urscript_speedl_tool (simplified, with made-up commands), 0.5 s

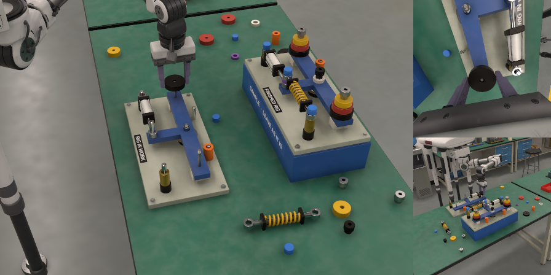R -93 923 1243, 0 100 0, -97 0 -25, 58. Base. Camera 1837, 0 67 74, 100 1 0

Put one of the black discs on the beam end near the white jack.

speedl(in_tool([0.000, -0.001, 0.074, 0.00, 0.00, 0.00]), a=5)
rq_move(144)
set_base([0.000, 0.000, 0.000])
